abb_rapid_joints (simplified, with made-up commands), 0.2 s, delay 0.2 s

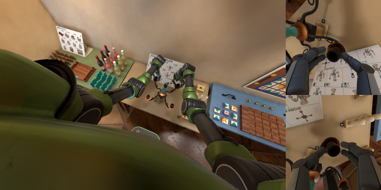R joints -10 38 47 22 -78 106, 674 -112 1012, -5 -30 -95, -15 -94 30, 37, tips 0 -28 145, 12 27 147, -12 27 147. L joints -10 38 48 -22 -78 -107, 672 117 1011, -15 -26 -95, 48 82 -30, 38, tips 0 28 146, 12 -27 147, -12 -27 146. Torso joints 844. Base. Camera 93 23 1827, 39 16 -91, 38 -92 0
T_ROB_R: MoveAbsJ [-10.5,38.3,46.7,21.6,-77.9,106.4], v10, fine, tool0;
T_ROB_R: g_MoveTo 37.3;
T_ROB_R: Set_thumb [0.0,-27.5,145.4];
T_ROB_R: Set_index [11.5,26.8,146.7];
T_ROB_R: Set_middle [-11.5,26.9,146.8];
T_ROB_L: MoveAbsJ [-10.1,37.7,47.6,-21.6,-77.9,-107.2], v10, fine, tool0;
T_ROB_L: g_MoveTo 37.7;
T_ROB_L: Set_thumb [0.0,27.7,145.6];
T_ROB_L: Set_index [11.5,-27.0,146.9];
T_ROB_L: Set_middle [-11.5,-27.2,146.3];
Set_torso [844.3];
Set_base [0.0,0.0,0.0];

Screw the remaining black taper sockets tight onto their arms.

T_ROB_R: MoveAbsJ [-10.4,38.7,45.9,17.5,-99.7,50.6], v100, fine, tool0;
T_ROB_R: Set_index [11.5,27.4,146.7];
T_ROB_R: Set_middle [-11.5,27.6,146.7];
T_ROB_L: MoveAbsJ [-10.1,37.9,47.4,-17.7,-100.0,-51.4], v80, fine, tool0;
T_ROB_L: g_MoveTo 38.0;
T_ROB_L: Set_thumb [0.0,27.6,145.7];
T_ROB_L: Set_index [11.5,-27.1,146.8];
T_ROB_L: Set_middle [-11.5,-27.3,146.3];
Set_base [0.1,0.0,0.0];
